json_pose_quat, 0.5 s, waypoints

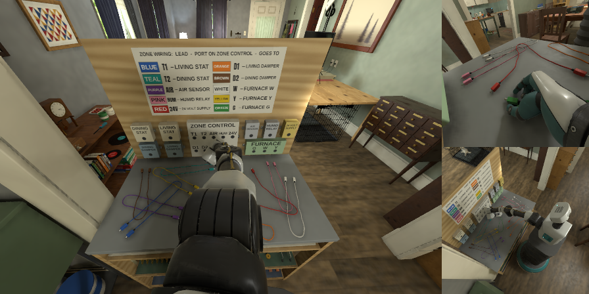R -49 -705 863, -56 -45 -70, -63 78 0, 17, tips 16 25 124, 15 70 126, 6 44 75, -10 40 66, -21 39 60. Base. Head -83 39. Camera -1 -91 1554, 9 -77 -63, -99 -12 0
{"arm": {"position": [-0.049, -0.705, 0.863], "rotation": [0.366, 0.308, -0.868, 0.129], "gripper": 0.017, "thumb": [0.016, 0.025, 0.124], "index": [0.015, 0.070, 0.126], "middle": [0.006, 0.044, 0.075], "ring": [-0.010, 0.040, 0.066], "little": [-0.021, 0.039, 0.060]}, "base": [0.000, 0.000, 0.000], "head": [-1.452, 0.682]}

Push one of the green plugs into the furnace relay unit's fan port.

{"arm": {"position": [-0.046, -0.706, 0.860], "rotation": [0.362, 0.308, -0.870, 0.130], "gripper": 0.020, "thumb": [0.011, 0.021, 0.124], "index": [0.013, 0.068, 0.125], "middle": [0.006, 0.043, 0.074]}}
